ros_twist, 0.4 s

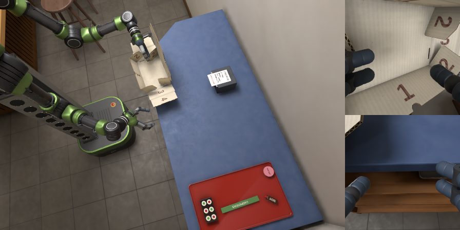R 482 -373 38, 79 -5 -61, -3 -100 5, 76, tips 0 -47 146, 12 46 147, -12 46 146. L 587 -28 92, 12 -63 -77, -5 -78 63, 60, tips 0 39 138, 12 -38 140, -12 -38 139. Base. Camera 569 -819 1137, 3 35 -93, 94 -33 -9

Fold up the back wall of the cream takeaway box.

right_twist: {linear: {x: 0.014, y: 0.063, z: 0.073}, angular: {x: -0.05, y: 0.10, z: -0.03}}
right_gripper: {position: 0.052}
right_thumb: {thumb_x: 0.000, thumb_y: 0.034, thumb_z: -0.037}
right_index: {index_x: 0.000, index_y: -0.031, index_z: -0.038}
right_middle: {middle_x: 0.000, middle_y: -0.035, middle_z: -0.038}
left_twist: {linear: {x: 0.001, y: 0.000, z: 0.000}, angular: {x: 0.00, y: 0.00, z: 0.00}}
left_gripper: {position: 0.069}
left_thumb: {thumb_x: 0.000, thumb_y: 0.000, thumb_z: 0.000}
left_index: {index_x: 0.000, index_y: 0.000, index_z: 0.000}
left_middle: {middle_x: 0.000, middle_y: 0.000, middle_z: 0.000}
cmd_vel: {linear: {x: 0.000, y: 0.000}, angular: {z: 0.000}}
